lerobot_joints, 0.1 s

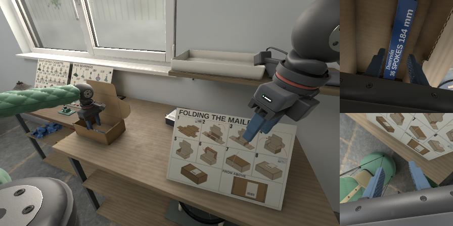R joints 100 27 -68 131 -74 95 -136, 461 53 1115, 9 18 -98, 90 -44 0, 48. L joints 81 109 -90 110 90 -80 -77, 436 798 823, 0 0 -100, -98 -21 0, 43. Torso joints 543. Base. Camera 131 58 1325, 69 50 -52, 58 -81 0
{"right_j1.pos": 99.6, "right_j2.pos": 27.0, "right_j3.pos": -67.8, "right_j4.pos": 131.3, "right_j5.pos": -74.4, "right_j6.pos": 95.0, "right_j7.pos": -136.1, "right_grip.pos": 44, "left_j1.pos": 80.8, "left_j2.pos": 108.5, "left_j3.pos": -89.7, "left_j4.pos": 109.8, "left_j5.pos": 89.6, "left_j6.pos": -80.5, "left_j7.pos": -76.5, "left_grip.pos": 39, "t1.pos": 543.0, "forward.pos": 0.0, "left.pos": 0.0, "turn_left.pos": 0.0}

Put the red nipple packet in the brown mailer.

{"right_j1.pos": 99.5, "right_j2.pos": 27.0, "right_j3.pos": -68.0, "right_j4.pos": 131.4, "right_j5.pos": -74.6, "right_j6.pos": 95.0, "right_j7.pos": -136.1, "right_grip.pos": 44, "left_j1.pos": 83.6, "left_j2.pos": 108.8, "left_j3.pos": -88.4, "left_j4.pos": 110.1, "left_j5.pos": 90.2, "left_j6.pos": -84.7, "left_j7.pos": -76.5, "left_grip.pos": 39, "t1.pos": 544.9, "forward.pos": 0.0, "left.pos": 0.0, "turn_left.pos": 0.0}
